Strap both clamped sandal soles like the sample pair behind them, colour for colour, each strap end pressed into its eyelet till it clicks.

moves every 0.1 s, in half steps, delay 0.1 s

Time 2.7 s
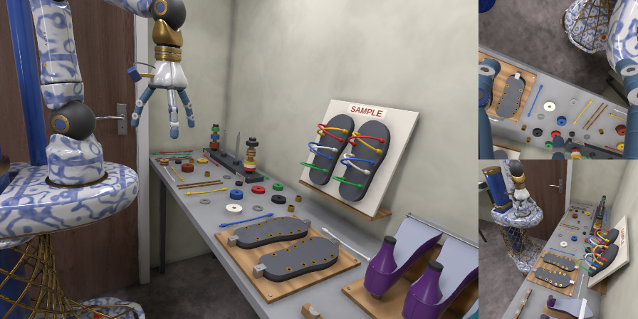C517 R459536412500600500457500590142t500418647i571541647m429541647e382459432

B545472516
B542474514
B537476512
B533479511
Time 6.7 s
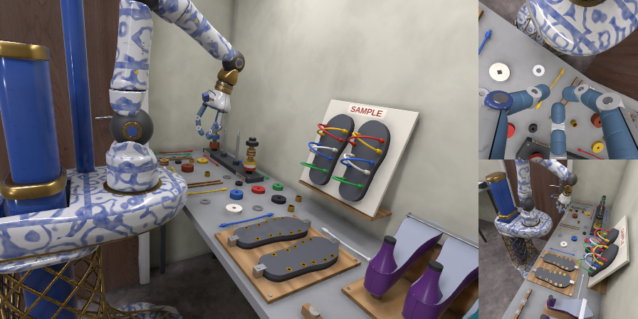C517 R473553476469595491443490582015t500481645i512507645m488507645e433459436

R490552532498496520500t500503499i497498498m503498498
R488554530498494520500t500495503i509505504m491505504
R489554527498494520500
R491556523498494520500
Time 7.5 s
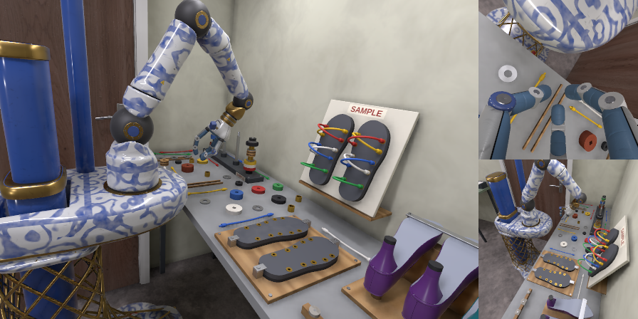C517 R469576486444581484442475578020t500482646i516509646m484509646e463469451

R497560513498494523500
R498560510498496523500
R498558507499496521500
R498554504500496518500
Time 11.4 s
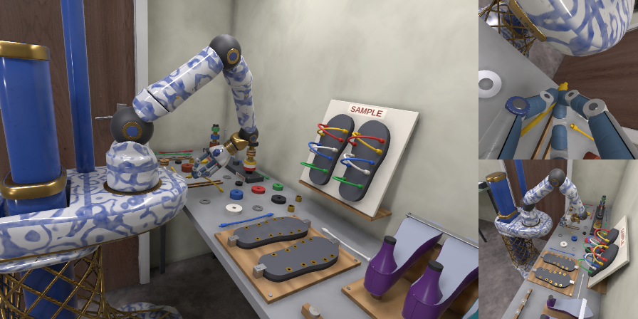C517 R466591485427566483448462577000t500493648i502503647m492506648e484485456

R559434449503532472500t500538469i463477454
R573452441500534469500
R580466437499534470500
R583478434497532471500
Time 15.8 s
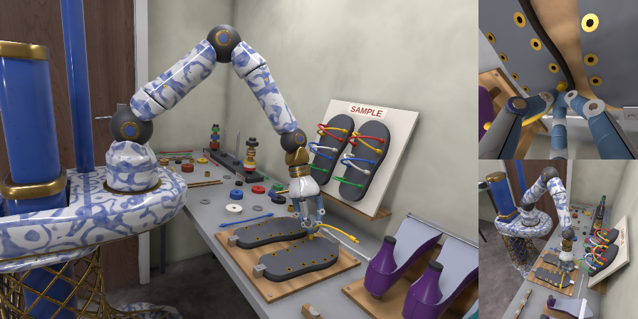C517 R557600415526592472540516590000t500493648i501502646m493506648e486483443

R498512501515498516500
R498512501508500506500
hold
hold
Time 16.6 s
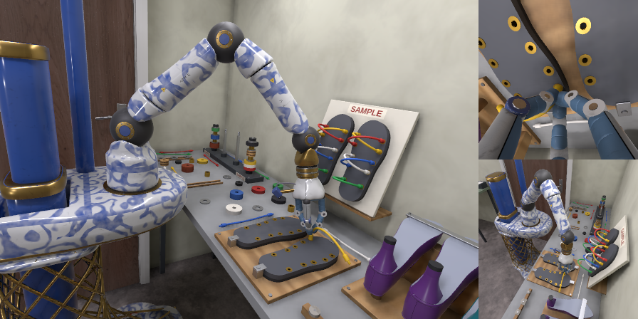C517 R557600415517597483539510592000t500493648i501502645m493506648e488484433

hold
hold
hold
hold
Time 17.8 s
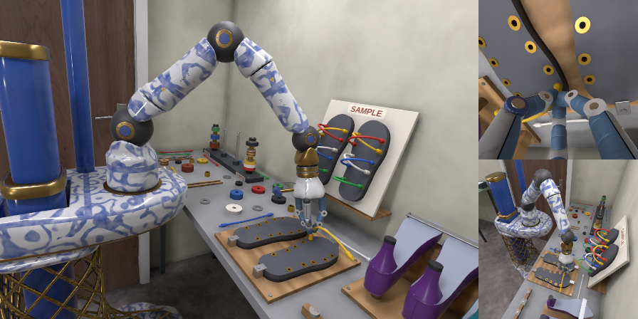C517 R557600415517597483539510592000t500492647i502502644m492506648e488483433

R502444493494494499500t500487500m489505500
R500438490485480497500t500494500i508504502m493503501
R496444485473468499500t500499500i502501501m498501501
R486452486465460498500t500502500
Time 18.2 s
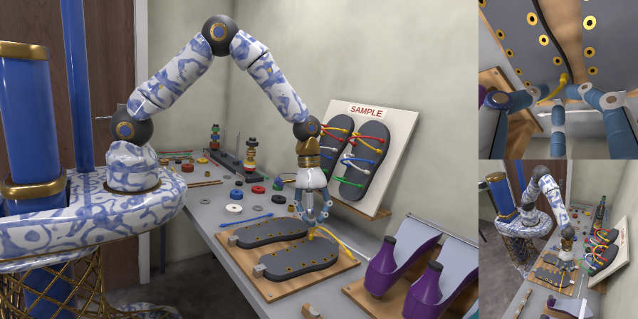C517 R557591414519596479533514593025t500478646i517510646m482510646e483479434

R476460486463458499500m501500500
R467466488462460500500
R461470490458460503500
R462476492458462506500
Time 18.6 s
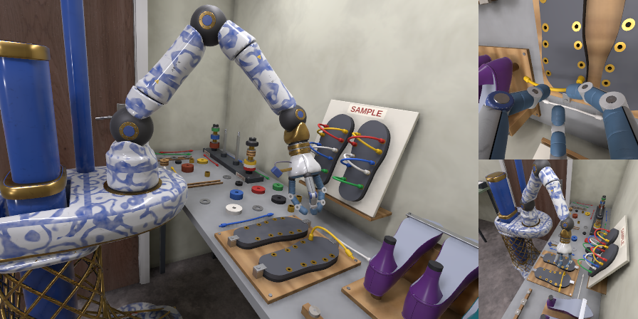C517 R553582410528588462505538592024t500480646i517510647m483510647e474473441

R471484490457464507500
R493498485456466510500
R518512480455468511500
R549530475459472510500
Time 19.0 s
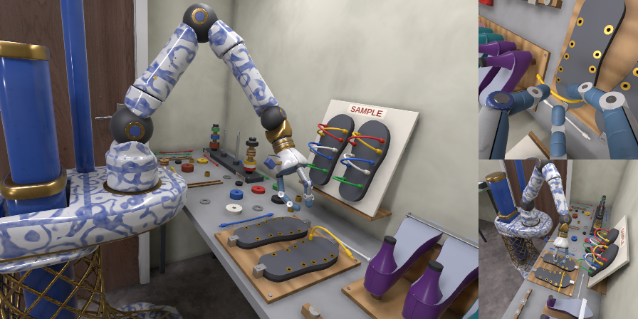C517 R548578408537576446480563575024t500480646i517510647m483510647e469472451

R574544473468478508500
R579550474481488505500
R572550477
R556546483
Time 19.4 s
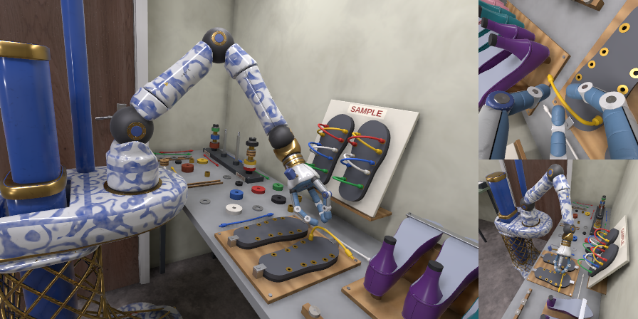C517 R560586402541565436465576555024t500480646i517510647m483510647e482485459

R540542488
R521526494
hold
hold
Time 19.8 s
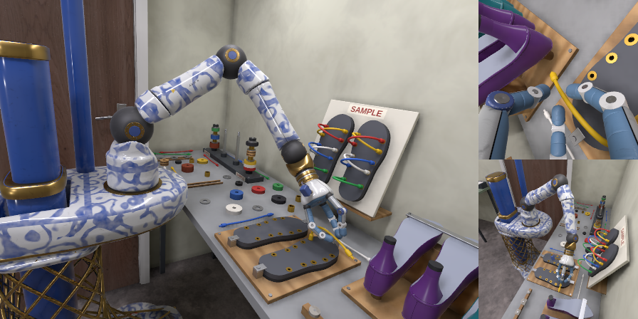C517 R569594399541565436465576554024t500480646i517510647m483510647e491494459

hold
R504504489
R508510478
R511514473
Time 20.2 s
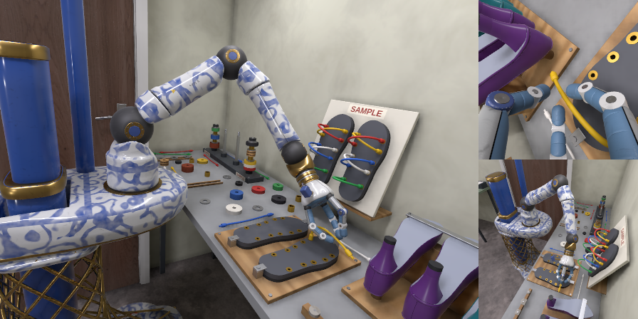C517 R569594399541565436465576554024t500480646i517510647m483510647e491494459

R510514474
R511512478502498499500
R509512482
R505508491
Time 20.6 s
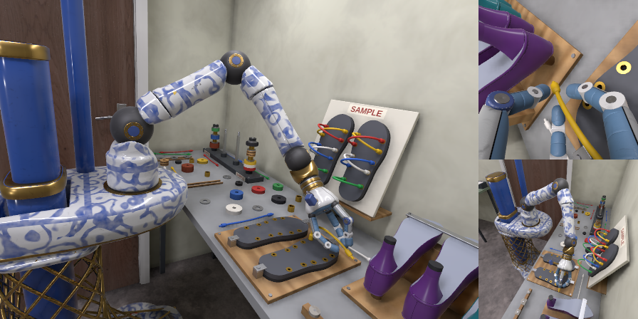C517 R571597393542565436465576555024t500480646i517510647m483510647e494498457

hold
hold
hold
Rt500504500i495497500m504497500
hold
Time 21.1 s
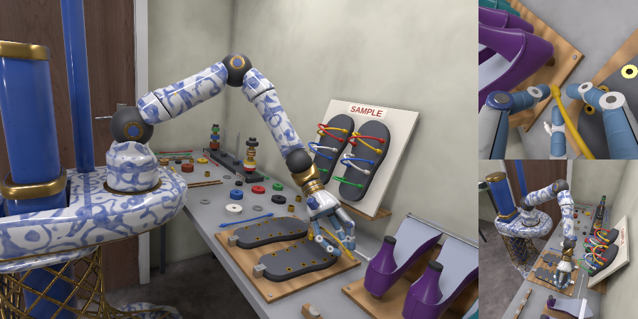C517 R572598392542565437465576555024t500480646i517510647m483510647e495499457

Rt500504501i495497500m504497500
Rt500504501i495497500m505497500
Rt500505500i495497500m505498500
Rt500506500i495497500m505498500
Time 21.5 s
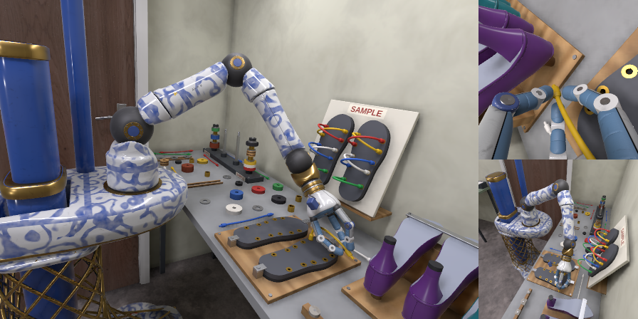C517 R572598392542565437465576555013t500485647i512507647m487507647e495499457

Rt500506499i494497499m505497499
Rt500506500i494497499m505497500
Rt500500499i493496498m506497499
Rt500502499i496498498m503499498
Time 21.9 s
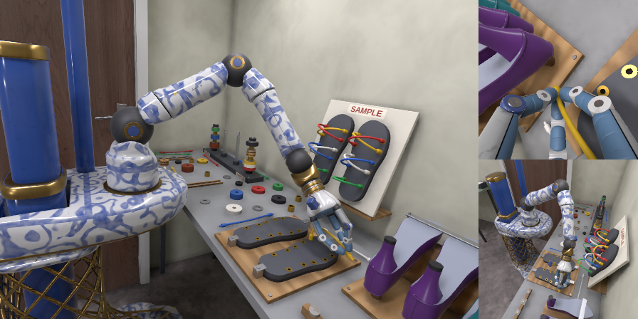C517 R572598392542565437465576555004t500490647i508505648m490505648e495499457

Rt500509496i488494493m511494494
hold
hold
hold
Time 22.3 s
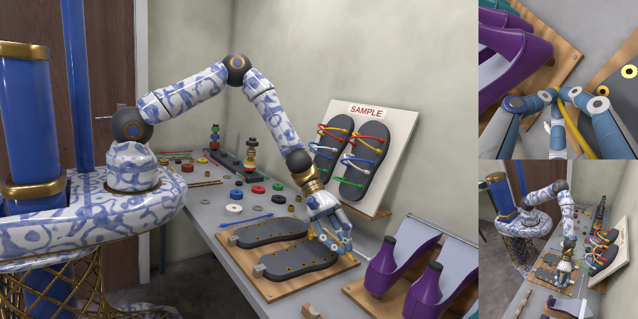C517 R572598392542565437465576555003t500492647i508505648m490505648e495499457

R500498500
hold
hold
hold
R499490498504502502500
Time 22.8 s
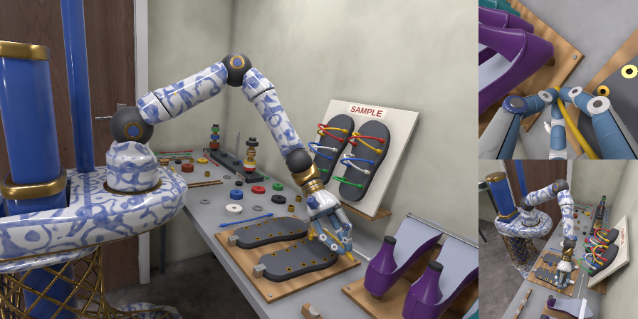C517 R572598392542565437465576555003t500492647i508505648m490505648e495498457

R496474498512502505500
R490466498522504511500
R486470496533506515500
R486478496540508517500
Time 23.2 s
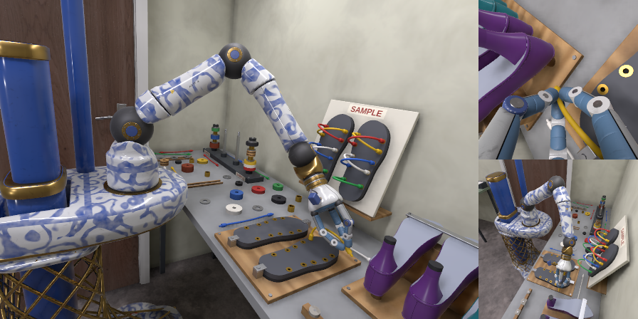C517 R571594392538571441463570561003t500492647i508505648m490506648e493492448

R485482494542508520500
R483488495542508520500
R483490495543510521500
R483494495545510523500
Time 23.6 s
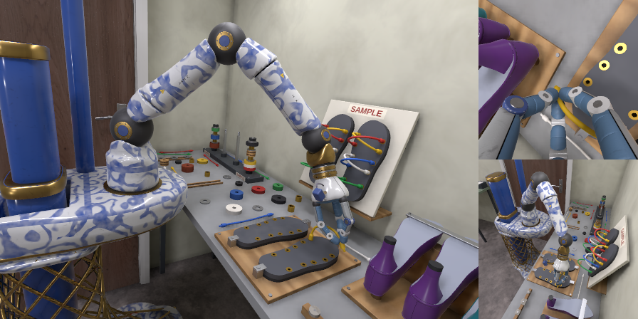C517 R567591392525589462460546579003t500492647i508505648m490506648e489485424

R485498497543510524500
R486502496541510521500
R487506497538510521500
R489512496532508517500
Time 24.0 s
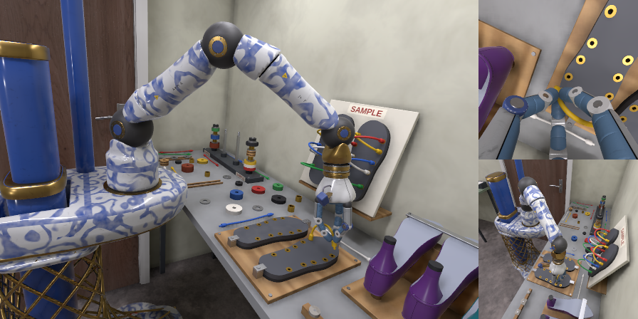C517 R564591393509599488462515591003t500492647i508505648m490506648e488488408

R493518498525506515500
R496516498516504510500
hold
R499502498
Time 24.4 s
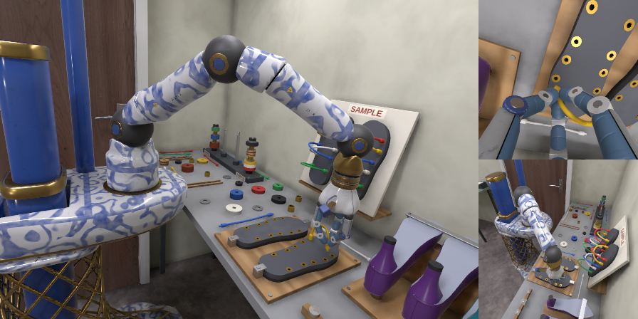C517 R562594393498600506466494594003t500492647i508505648m491506648e491496400

hold
hold
hold
R497512497498500501500
R496524495496500501500
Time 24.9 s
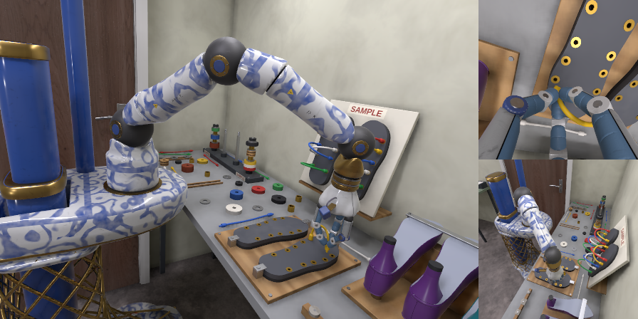C517 R562594393498600507466493594003t500492647i508505648m491506648e491496400

R499526498496500501500
R500518503
R501512504
R503510503
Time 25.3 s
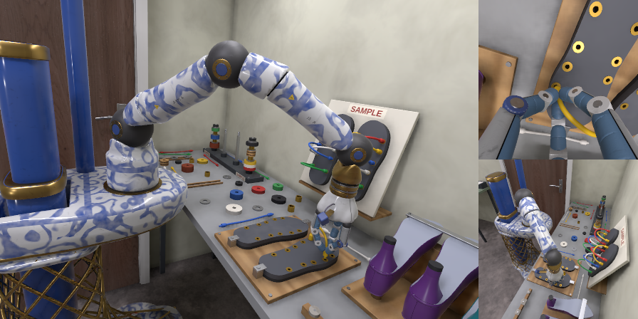C517 R561599392497600504466495594003t500492647i508505648m491506648e492498400

R503510503
R500510500499500498500
R500510497495500497500
R502510496493500495500
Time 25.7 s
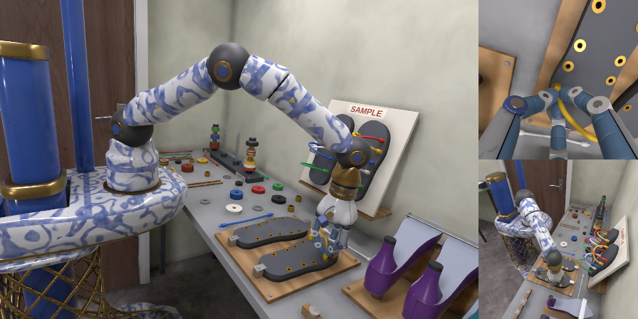C517 R562600393497600504466495594003t500492647i508505648m491506648e493499401

R502510499495500497500
hold
hold
R501508502i489494494
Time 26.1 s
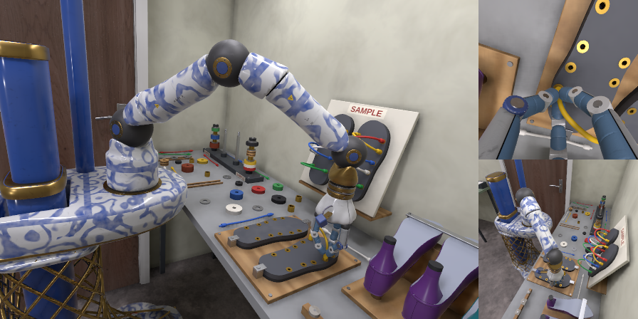C517 R562600392500600500466500594003t500492647i508505648m491506648e492497402

R503508503t500505497i492495495m508495495
R501510502t500501499i496498497m504497497
Rt500499499i500500498m502499498
R498514501t500498500
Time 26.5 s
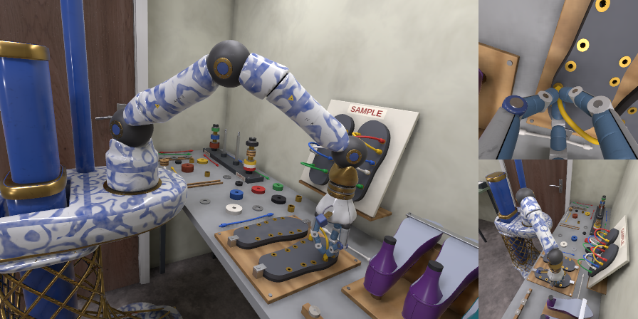C517 R562601393500600500466500594003t500492647i508505648m490506648e493497402

R498516501
R499516498
R499516498m502498500
R499520498m502498499
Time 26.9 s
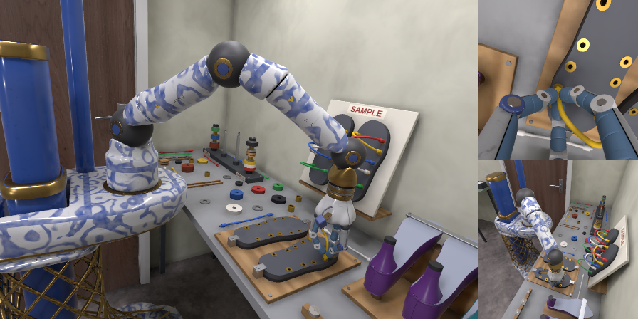C517 R562601393500600500466500594004t500491646i509505646m491506647e493498402

R499524498t500503499i495498498m506496497
Rt500505498i494497497m508496496
hold
R498516501
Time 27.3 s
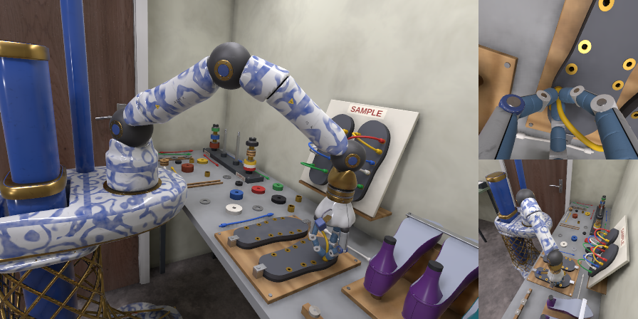C517 R562603392500600500466500594004t500491646i509504645m491505646e493498402

hold
R498514501m507496496
R500506500t500501499i497499499m504498498
R500492500t500495500i503502500m498501499
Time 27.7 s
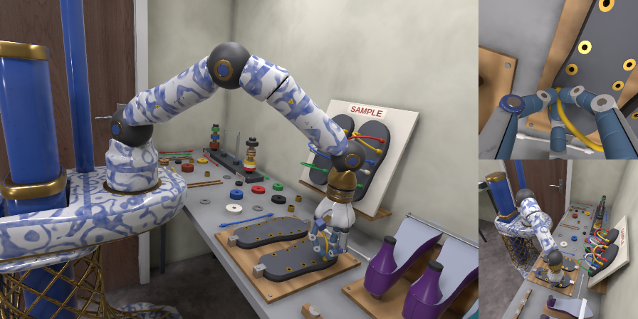C517 R562603392500600500466500594004t500491646i509504645m491505646e493498402

R500466503t500491501i507505501m494504500
R497438505t500491501i507505501m493504500
R488420520502498499500t500495501m495503501
R478416539502492499500
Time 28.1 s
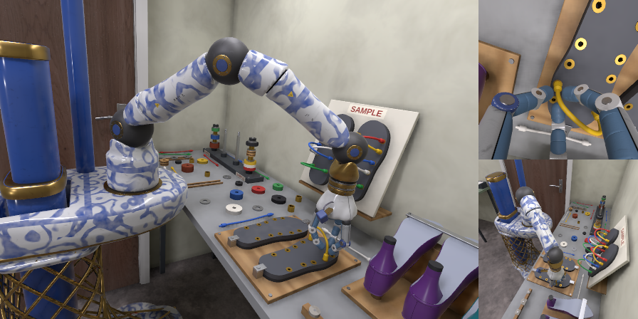C517 R562596393500600500466500594016t500483647i514508646m486508646e491495403

R463430562506480498500
R452450580512468496500
R446470588513466494500
R444480595512466493500
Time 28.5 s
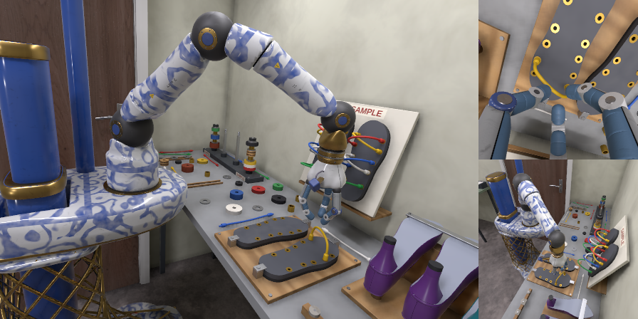C517 R555582405502600504454497589021t500481647i516510647m484509647e481483406

R443488598511468494500
R444494595508470494500
R444496595508474494500
R442498596509474492500
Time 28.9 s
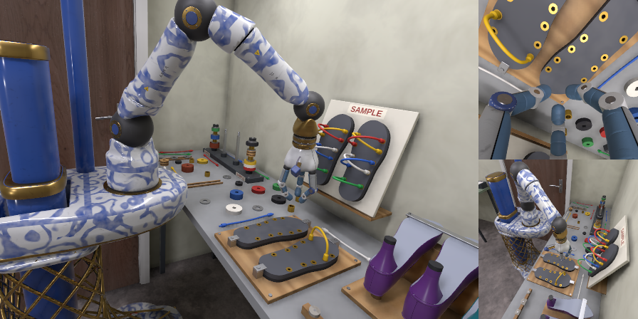C517 R544579424506599512435495576021t500481647i516510647m484509647e472474411

R443498598509476492500
R445498597508476494500
R445498597508478494500
R444500595508478494500
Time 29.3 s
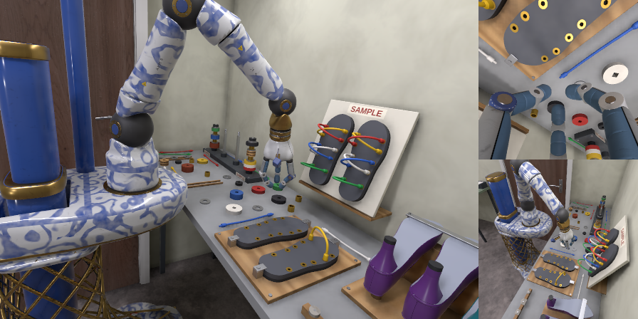C517 R532578445509598518422496563021t500482647i516510647m484509647e464468416

R444500595508478494500
R444500595505480493500
R444500595505480493500
R444500595506480492500
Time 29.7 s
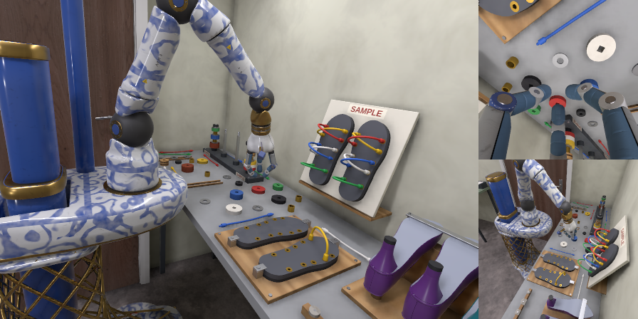C517 R521578465511597523413498550021t500482647i516510647m484509647e459465423

R445500594506482492500
R445500594506482492500
R443500598506480492500
R444500595505482493500
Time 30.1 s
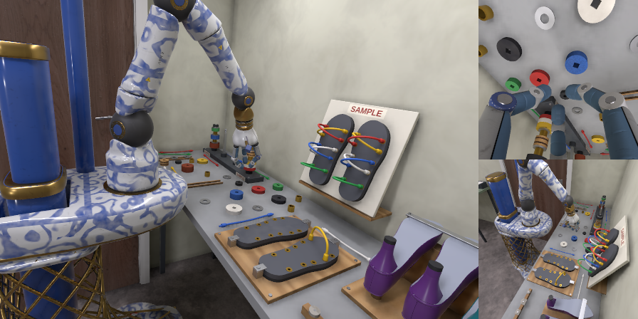C517 R509578485513595528408502538021t500482647i516510647m484509647e455463429

R444500595504482492500
R443500598505482491500
R443500598505482491500
R444500595505482491500
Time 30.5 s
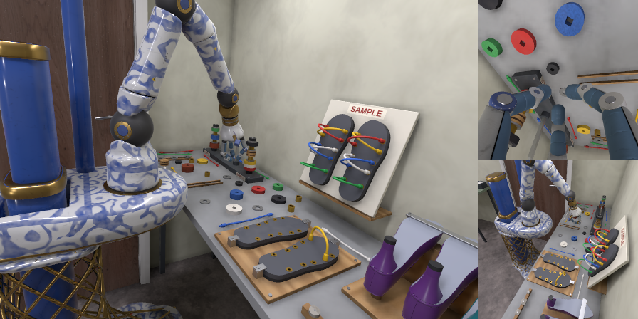C517 R498578505515593533404507525021t500482647i516510647m484509647e454463437

R444500595505482491500
R444500595505482491500
R442502596505482491500
R442500596504482489500
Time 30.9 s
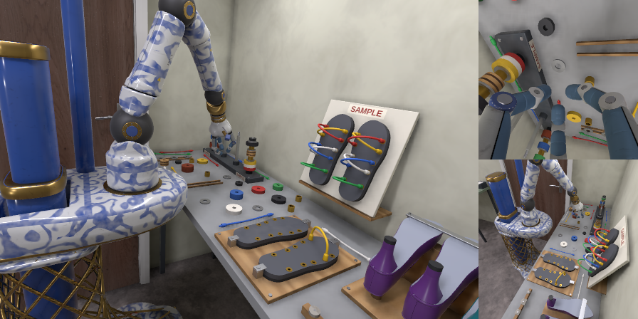C517 R486579525517591537402513513021t500481647i516510647m484509647e453464449

R442500596504482489500
R441500595504480489500
R442500594505480488500
R444498595504482486500
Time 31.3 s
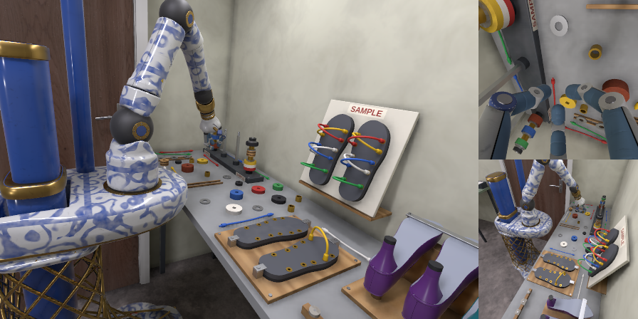C517 R475579545519589542402520501021t500482647i516510647m484509647e450467462

R444498595504482486500
R444500595504480486500
R444500595506478485500
R442500594505478483500
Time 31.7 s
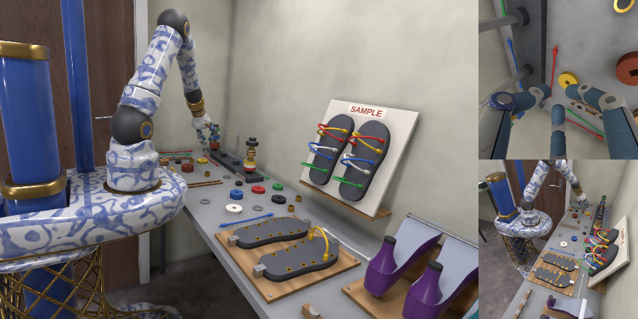C517 R463579565521586546405530488021t500482647i516510647m484509647e444472475

R442500596503478482500
R444500595505478481500
R445502594505478481500
R445504594506476479500
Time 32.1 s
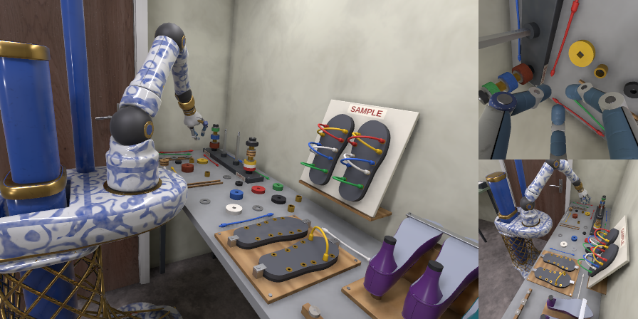C517 R451579586524582552413541474021t500482647i516510647m484509647e438480487

R445506594505474478500
R447510593505472475500
R445516594506470469500
R447524590505468465500
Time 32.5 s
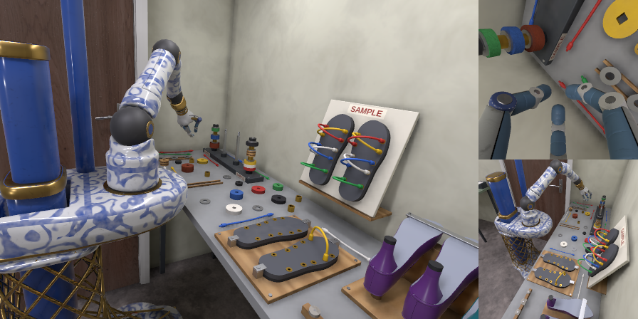C517 R440580606526577558427555460021t500482647i516510647m484509647e432492499

R451538582504464461500
R462552567506464459500
R474570547506466459500
R484580528505472465500
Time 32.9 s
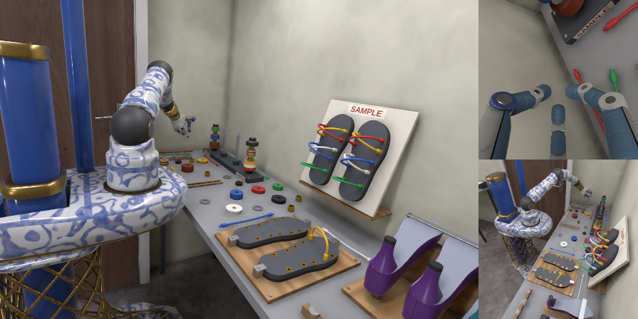C517 R430587623531568566455572447021t500482647i516510647m484509647e423509509

R495574512504484479500
R503562503
R506536501
R504512499500500500500
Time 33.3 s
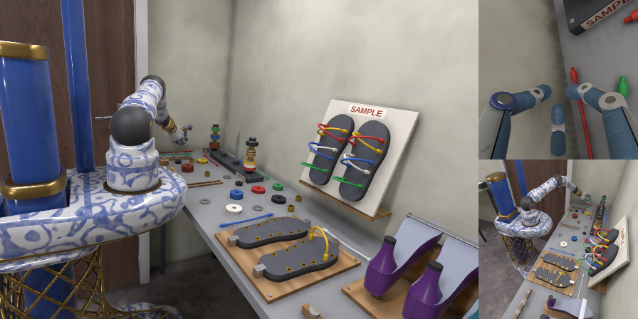C517 R427602627532562572475579444021t500482647i516510647m484509647e416522513

R502500499
hold
R503502500
R507510505
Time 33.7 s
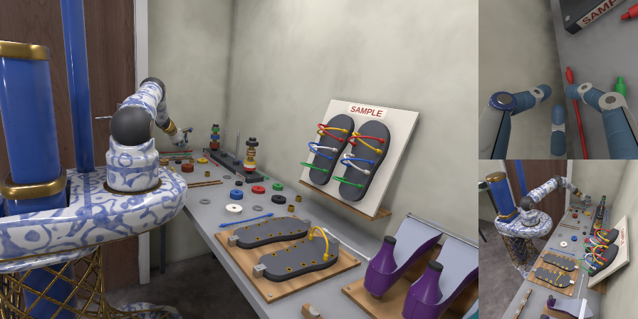C517 R428604627532562572475579444021t500482647i516510647m484509647e416523513

R512520511
R514528517
R514530517
R510528515
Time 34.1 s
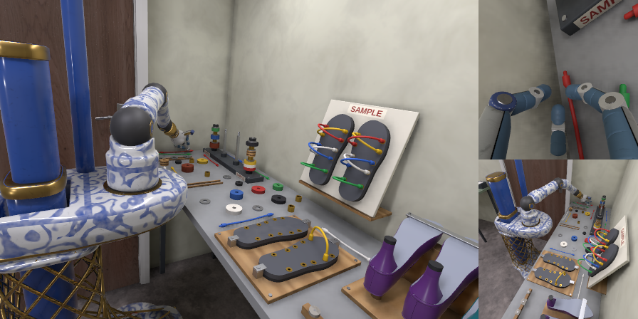C517 R430608629533562572475579444021t500482647i516510647m484509647e418528514

R507522512
R504514507
hold
hold
